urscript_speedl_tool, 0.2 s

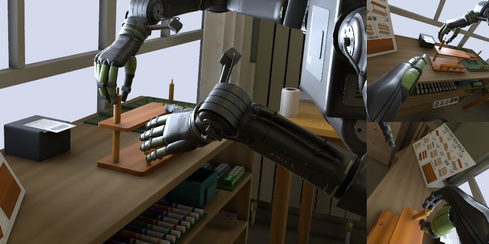R -132 299 1312, -2 100 -4, -55 -5 -83, 24, tips 15 27 124, 24 66 125, 7 67 125, -10 41 65, -22 39 59. L 50 312 1044, 36 57 74, 92 -7 -38, 30, tips 56 -104 74, 27 -144 97, 4 -154 102, -18 -145 97, -40 -123 85. Base. Camera 469, 2 26 97, 100 -6 0

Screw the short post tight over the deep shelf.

speedl(in_tool([-0.002, 0.003, 0.000, 0.00, 0.06, -1.43]), a=5) # right
rq_move(190) # right
set_thumb([0.000, 0.000, 0.000]) # right
set_index([0.000, 0.000, 0.000]) # right
set_middle([0.000, 0.000, 0.000]) # right
set_ring([0.000, -0.005, 0.002]) # right
set_little([0.000, 0.000, 0.000]) # right
speedl(in_tool([0.000, 0.000, 0.000, 0.00, 0.00, 0.00]), a=5) # left
rq_move(176) # left
set_thumb([0.000, 0.000, 0.000]) # left
set_index([0.000, 0.000, 0.000]) # left
set_middle([0.000, 0.000, 0.000]) # left
set_ring([0.000, 0.000, 0.000]) # left
set_little([0.000, 0.000, 0.000]) # left
set_base([0.000, 0.000, 0.00])
